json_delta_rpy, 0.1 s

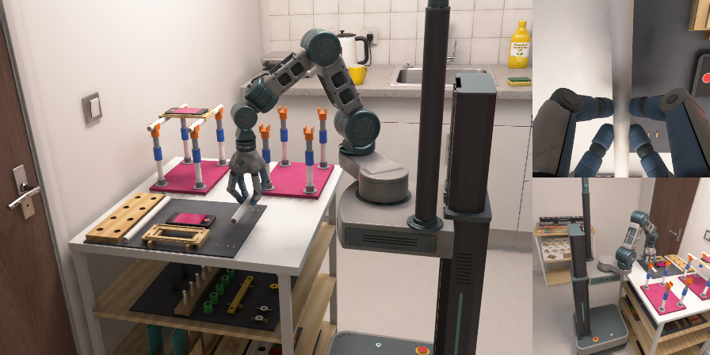R 456 31 892, 0 0 -100, 72 -70 1, 27, tips 0 -22 155, 23 0 156, 0 23 156, -22 0 156. Base. Camera -64 1465 1578, 28 -88 -38, -96 -28 -6

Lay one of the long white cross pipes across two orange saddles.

{"arm": {"position": {"x": -6.0, "y": -16.5, "z": 15.7}, "rotation": {"roll": 0.0, "pitch": 0.1, "yaw": -0.3}, "grip": 0.07, "thumb": {"thumb_x": 0.0, "thumb_y": 1.6, "thumb_z": -1.0}, "index": {"index_x": -2.1, "index_y": 0.0, "index_z": -1.6}, "middle": {"middle_x": 0.0, "middle_y": -2.1, "middle_z": -1.5}, "ring": {"ring_x": 2.0, "ring_y": 0.0, "ring_z": -1.5}}}
